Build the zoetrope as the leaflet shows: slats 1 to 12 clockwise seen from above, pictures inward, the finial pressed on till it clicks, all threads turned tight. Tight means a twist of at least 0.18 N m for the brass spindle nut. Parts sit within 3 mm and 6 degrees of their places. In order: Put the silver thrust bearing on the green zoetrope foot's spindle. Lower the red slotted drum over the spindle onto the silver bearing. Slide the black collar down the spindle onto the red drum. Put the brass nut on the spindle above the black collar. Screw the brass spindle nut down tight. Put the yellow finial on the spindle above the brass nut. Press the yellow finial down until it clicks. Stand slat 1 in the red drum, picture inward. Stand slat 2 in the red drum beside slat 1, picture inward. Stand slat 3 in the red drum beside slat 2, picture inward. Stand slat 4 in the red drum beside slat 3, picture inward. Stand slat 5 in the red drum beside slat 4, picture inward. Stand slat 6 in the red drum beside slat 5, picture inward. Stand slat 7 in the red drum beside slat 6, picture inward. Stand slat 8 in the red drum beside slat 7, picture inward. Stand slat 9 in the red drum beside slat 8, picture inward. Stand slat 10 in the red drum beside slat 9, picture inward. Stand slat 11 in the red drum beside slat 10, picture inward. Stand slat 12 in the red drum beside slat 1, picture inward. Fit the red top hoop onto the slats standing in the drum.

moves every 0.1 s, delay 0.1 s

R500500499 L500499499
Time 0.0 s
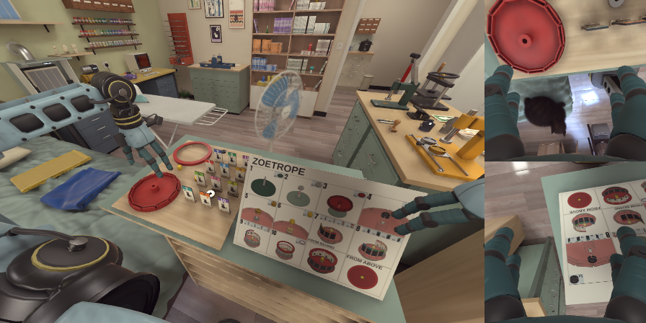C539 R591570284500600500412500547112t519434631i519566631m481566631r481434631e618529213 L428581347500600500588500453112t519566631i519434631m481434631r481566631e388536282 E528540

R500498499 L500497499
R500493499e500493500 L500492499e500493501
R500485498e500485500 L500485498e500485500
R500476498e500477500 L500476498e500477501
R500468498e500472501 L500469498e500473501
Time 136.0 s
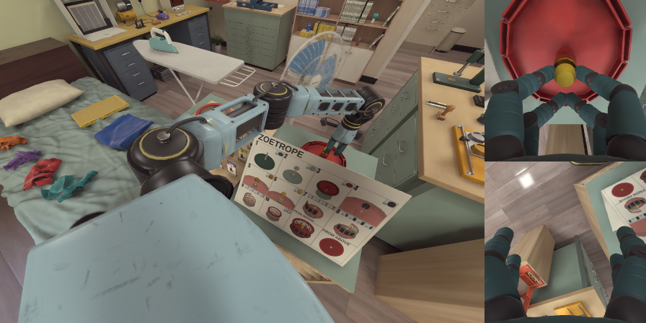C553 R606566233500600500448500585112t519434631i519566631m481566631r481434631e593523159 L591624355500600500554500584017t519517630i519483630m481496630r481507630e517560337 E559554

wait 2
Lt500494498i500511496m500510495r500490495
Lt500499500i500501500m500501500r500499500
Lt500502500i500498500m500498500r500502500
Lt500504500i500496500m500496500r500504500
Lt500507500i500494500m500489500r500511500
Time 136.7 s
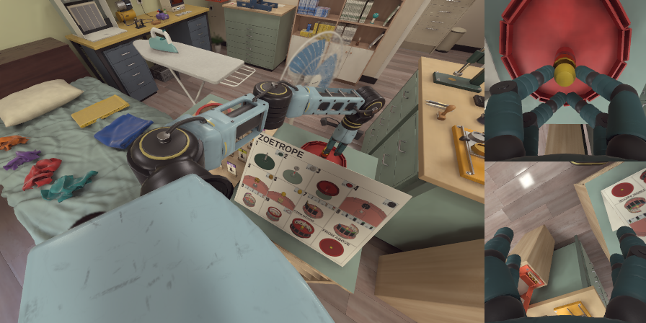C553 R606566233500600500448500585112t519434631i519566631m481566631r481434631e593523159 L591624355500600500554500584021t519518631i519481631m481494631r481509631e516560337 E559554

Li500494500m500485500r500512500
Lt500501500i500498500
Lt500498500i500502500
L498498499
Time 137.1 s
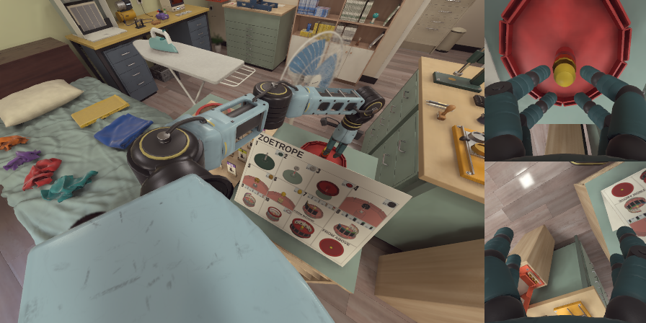C553 R606566233500600500448500585112t519434631i519566631m481566631r481434631e593523159 L591624355500600500554500584031t519523631i519476631m481481631r481520631e516560337 E559554

L498496499
L498494499t500499500i500502500m500501500r500499500
L498492500t500498500i500504499m500504499r500496499
L499491499t500500501i500501500m500501500r500499500
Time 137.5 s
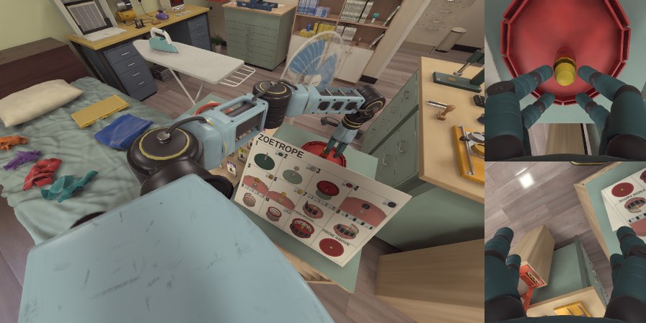C553 R606566233500600500448500585112t519434631i519566631m481566631r481434631e593523159 L591623355500600500554500584026t519521631i519479631m481479631r481521631e516559337 E559554

L499492499t500497500i500505499m500505499r500494499
Lt500499500i500500501m500499500r500501500
L498497499
Lt500501500r500503501
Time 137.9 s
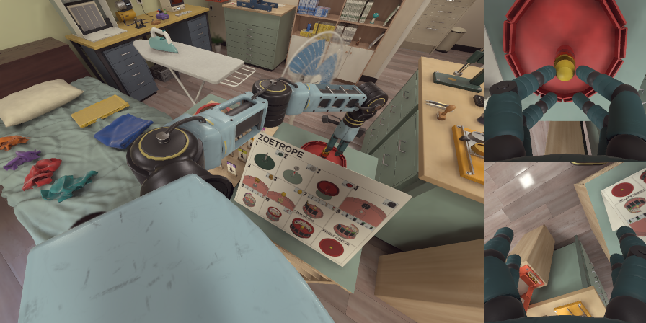C553 R606566233500600500448500585112t519434631i519566631m481566631r481434631e593523159 L591621355500600500554500584022t519519631i519481631m481482630r481518630e516558337 E559554

Lt500495500i500505500m500503501r500496501
Lt500495500
Lt500495500i500506500m500504500r500495500
Li500501500m500505500r500494500
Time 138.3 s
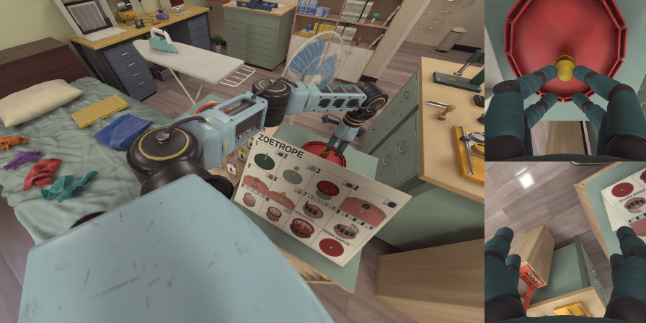C553 R606566233500600500448500585112t519434631i519566631m481566631r481434631e593523159 L591621355500600500554500584016t519516631i519484631m481483631r481516631e516558338 E559554

Lt500501500m500505500r500494500
Lm500505500r500494500
Lm500505500r500494500
Lt500499500m500505500r500494500
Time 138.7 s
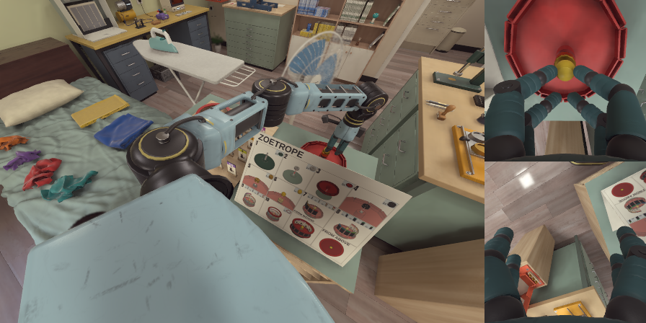C553 R606566233500600500448500585112t519434631i519566631m481566631r481434631e593523159 L591621355500600500554500584017t519517631i519484632m481488631r481510631e516558338 E559554

Lt500499500m500505500
Lm500505500
Lt500493498i500511496m500509496r500490495
Lt500488495i500520492m500517491r500482490
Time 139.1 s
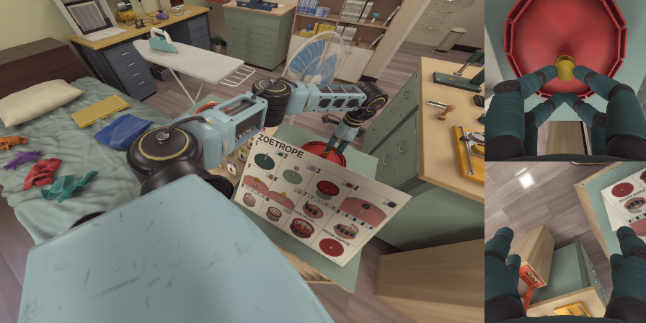C553 R606566233500600500448500585112t519434631i519566631m481566631r481434631e593523159 L591621355500600500554500584016t519516631i519484631m481493632r481506632e516558338 E559554

Lt500488494i500520491m500517490r500482489
L499501500t500487495i500520491m500518490r500481489
L499503500t500487495i500521490m500519489r500479488
L499505500i500523489m500520488
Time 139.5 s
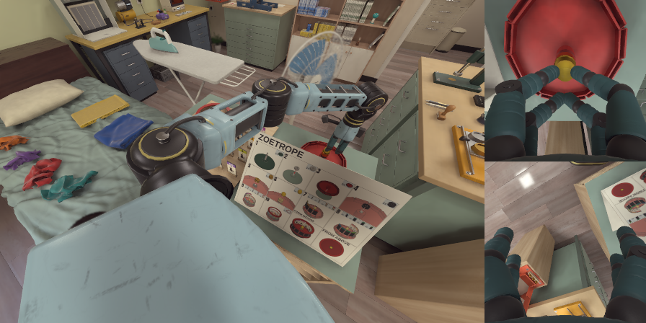C553 R606566233500600500448500585112t519434631i519566631m481566631r481434631e593523159 L591621355500600500554500584011t519513630i519486631m481494631r481504631e516558338 E559554

L499507499t500485493i500526486m500524485r500475484
L499509499t500482491i500530483m500527482r500472481
L499511500t500480490i500533480m500530479r500469478
L499512500t500478489i500535478m500532476r500467475
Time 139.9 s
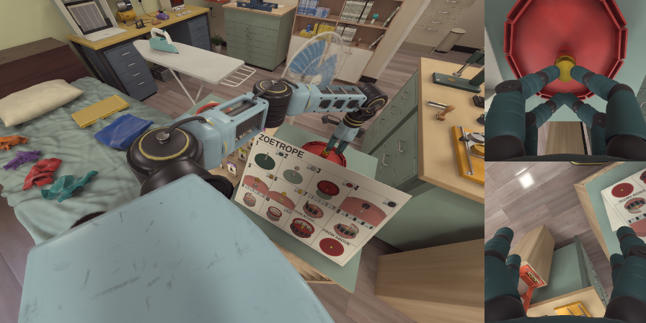C553 R606566233500600500448500585112t519434631i519566631m481566631r481434631e594524159 L591622355500600500554500584010t519513630i519487630m481494630r481504631e517559337 E559554

L499513500t500477488i500536476m500534474r500465473
L500501501500500500500
L500500500
hold
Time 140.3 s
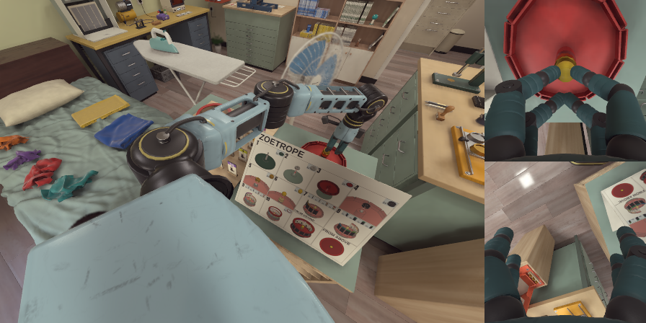C553 R607566234500600500448500585112t519434631i519566631m481566631r481434631e594524160 L591622355499600501554500584009t519513629i519487630m481494630r481504631e518559337 E559554

hold
hold
hold
L500499500499500499500
L500496500
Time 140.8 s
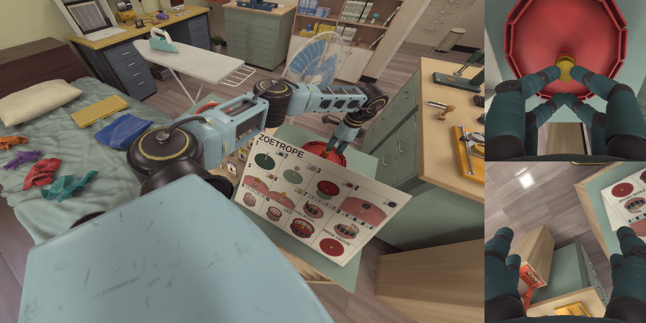C553 R606566233500600500448500585112t519434631i519566631m481566631r481434631e593523159 L591622355499600501554500584009t519513629i519487630m481494630r481504631e517559337 E559554

L500494500
L500492499
L499492499t499480490i500534478m500531477r500468476
Lt499487493i500525485m500527482r500472481
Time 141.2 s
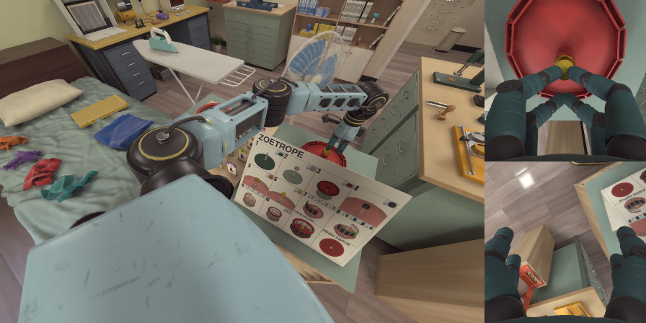C553 R606566233500600500448500585112t519434631i519566631m481566631r481434631e593523159 L591620355500600500554500584002t519509628i519490629m481494630r481504631e516558337 E559554

Lt500492496i500520488m500526483r500473482
Lt500491496i500521488m500527482r500472481
Lt500504505i500498504m500502501r500500501
hold
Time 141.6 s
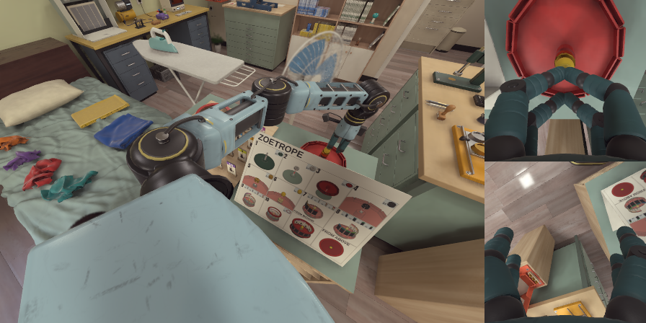C553 R606566233500600500448500585112t519434631i519566631m481566631r481434631e593523159 L591620355500600500554500584000t519505627i519495628m481494630r481504631e516558338 E559554

Lt500502503i500500502
Lt500497501i500503501m500503499r500498499
L499500500t500495498i500507497m500511495r500490495e503497498
Lt500486493i500521488m500524486r500476486e503491499
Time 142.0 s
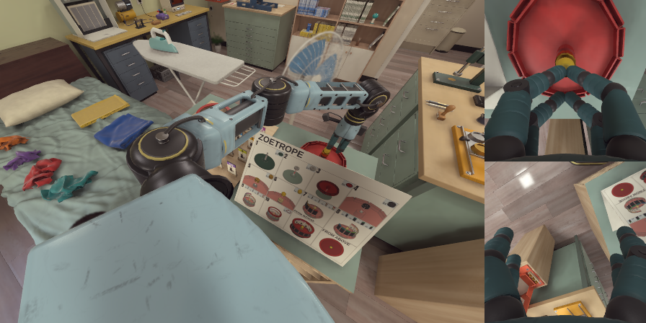C553 R606566233500600500448500585112t519434631i519566631m481566631r481434631e593523159 L591619355500600500554500584000t518507631i519494631m481493632r481507632e516557338 E559554

Lt500478486i500533476m500535474r500465474e503485499
Lt500477485i500535473m500537471r500463471e505480498
L499500500e505479497
Le506480496
